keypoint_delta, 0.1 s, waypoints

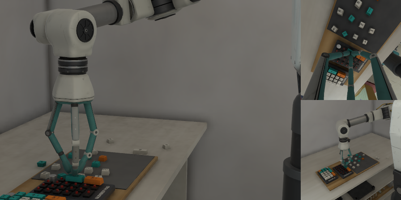R -158 339 960, -1 100 -1, 96 1 -30, 5, tips 0 -11 200, 7 4 200, -7 4 200. Base. Camera 399, 0 20 98, 100 -1 0

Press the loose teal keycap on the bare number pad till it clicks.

R501513500505501500495501503t500506500i497498500m504497500 B500499500
